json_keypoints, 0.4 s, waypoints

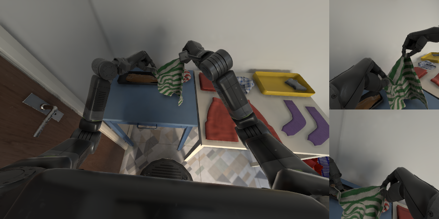R 571 -30 1067, 47 41 -78, 86 1 52, 0, tips 13 41 123, 18 50 123, 6 45 63, -10 43 56, -22 41 51. L 542 104 1029, 28 -62 -74, -83 23 -50, 0, tips 15 -38 125, 17 -52 126, 6 -45 63, -10 -43 56, -22 -42 51. Base. Head 5 55. Camera 83 7 1373, 54 5 -84, 9 -100 0
{"right": {"points": [514.8, -79.2, 1161.0, 562.8, -30.5, 1061.8, 579.9, -30.4, 1072.2], "thumb": [13.0, 40.7, 122.9], "index": [18.2, 50.2, 123.3], "middle": [6.3, 44.9, 62.9], "ring": [-10.0, 43.2, 56.2], "little": [-21.8, 41.5, 51.0]}, "left": {"points": [509.1, 177.7, 1117.7, 533.9, 106.0, 1024.2, 550.6, 101.5, 1034.2], "thumb": [15.0, -38.2, 125.0], "index": [16.6, -51.7, 125.7], "middle": [6.4, -44.8, 62.9], "ring": [-10.2, -43.0, 55.9], "little": [-22.1, -42.1, 50.6]}, "base": [0.0, 0.0, 0.000], "head": [0.087, 0.958]}

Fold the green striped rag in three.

{"right": {"points": [517.1, -82.4, 1161.1, 562.4, -31.6, 1061.8, 579.6, -31.0, 1071.9], "thumb": [16.4, 53.1, 118.0], "index": [18.6, 41.2, 119.4], "middle": [6.3, 44.9, 63.0], "ring": [-10.1, 43.3, 56.1], "little": [-21.8, 41.9, 50.6]}, "left": {"points": [513.7, 180.6, 1127.0, 539.6, 110.1, 1032.9, 556.4, 105.7, 1042.8], "thumb": [20.2, -76.8, 104.2], "index": [25.0, -15.1, 102.9], "middle": [6.4, -44.8, 62.7], "ring": [-10.3, -43.1, 55.6], "little": [-21.4, -41.3, 51.3]}}
